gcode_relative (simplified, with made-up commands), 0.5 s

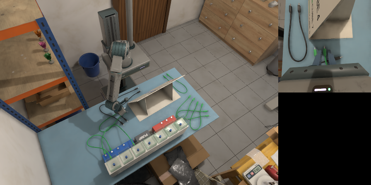R 462 -210 52, -3 40 -91, 100 8 0, 20. Base. Camera 1020 -444 1266, -45 29 -84, 52 85 2

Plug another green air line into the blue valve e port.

G91 G1 X-2.6 Y1.4 Z-34.0 A-1.1 B0.0 C-0.5 S19.8
